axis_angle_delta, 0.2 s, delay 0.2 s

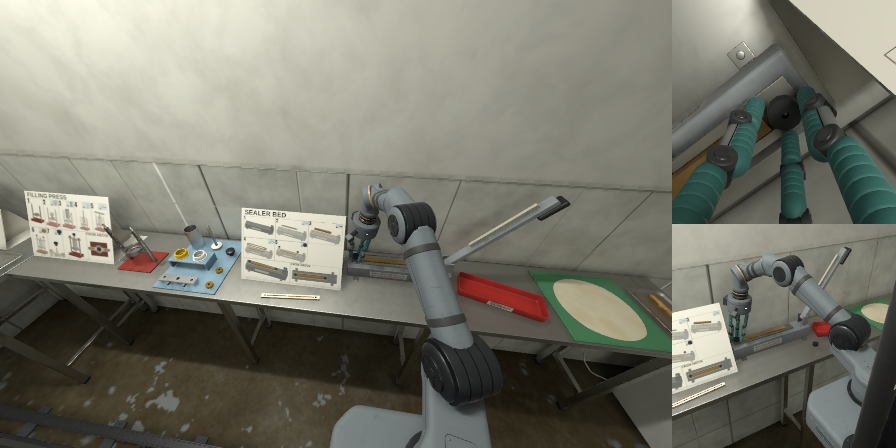R 677 178 93, 5 14 -99, -12 98 13, 35. Camera 25 180 776, 77 10 -63, 13 -99 0

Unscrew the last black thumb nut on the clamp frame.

position: 0.0 0.0 0.0; rotation: 0.05 0.13 -0.99 40.4
